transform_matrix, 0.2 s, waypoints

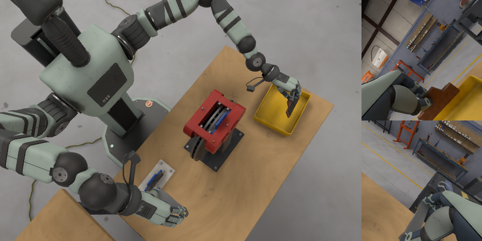R 569 -157 360, 0 30 -95, 100 1 1, 70, tips 12 0 105, 18 82 106, 4 83 106, -10 80 102. L 662 406 120, 51 4 -86, -85 -11 -51, 1, tips 12 -31 105, 17 -43 106, 4 -45 105, -11 -44 102. Base. Camera 671 -116 1010, -31 21 -93, 77 62 -12
right matrix: -0.008 1.000 0.003 0.569 0.954 0.007 0.300 -0.157 0.300 0.005 -0.954 0.360; gripper: 0.070; thumb: 0.012 0.000 0.105; index: 0.018 0.082 0.106; middle: 0.004 0.083 0.106; ring: -0.010 0.080 0.102
left matrix: 0.113 -0.854 0.508 0.662 -0.993 -0.106 0.043 0.406 0.017 -0.509 -0.860 0.120; gripper: 0.001; thumb: 0.012 -0.031 0.105; index: 0.017 -0.043 0.106; middle: 0.004 -0.045 0.105; ring: -0.011 -0.044 0.102
base: 0.000 0.000 0.000

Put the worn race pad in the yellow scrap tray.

right matrix: -0.008 1.000 0.003 0.569 0.954 0.007 0.300 -0.157 0.300 0.005 -0.954 0.361; gripper: 0.055; thumb: 0.015 0.041 0.100; index: 0.017 0.052 0.106; middle: 0.003 0.069 0.105
left matrix: 0.113 -0.854 0.509 0.663 -0.993 -0.106 0.043 0.406 0.018 -0.510 -0.860 0.119; gripper: 0.000; thumb: 0.014 -0.048 0.098; index: 0.017 -0.036 0.102; middle: 0.004 -0.042 0.104; ring: -0.010 -0.041 0.101
